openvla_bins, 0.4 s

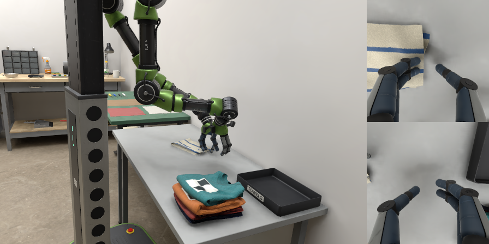R 173 132 1298, 9 93 36, 54 26 -80, 32, tips 0 -25 145, 12 24 146, -12 24 146. L 136 149 1532, -2 97 24, 68 18 -71, 30, tips 0 24 145, 12 -23 147, -12 -23 147. Base. Camera 1372, 5 -96 -27

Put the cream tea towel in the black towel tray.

128 128 128 128 128 128 65 128 128 128 128 128 128 128 128 128 127 111 123 127 121 127 63 128 128 128 128 128 128 128 128 128 128 128 128
